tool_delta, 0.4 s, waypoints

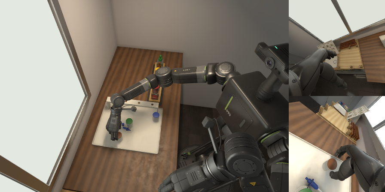R -162 1063 540, 0 100 0, -24 0 -97, 58, tips 15 10 124, 24 83 125, 6 84 126, -10 40 66, -22 39 59. L 104 594 138, 0 100 0, 96 0 28, 96, tips 15 12 123, 21 -106 124, 4 -106 125, -13 -107 122, -28 -104 102. Base. Camera 1154, 0 79 61, 100 0 0

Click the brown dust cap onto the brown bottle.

R500499525500500500493t500504500i500495500m500496500r500500500l500500500 L500500500 B500500500
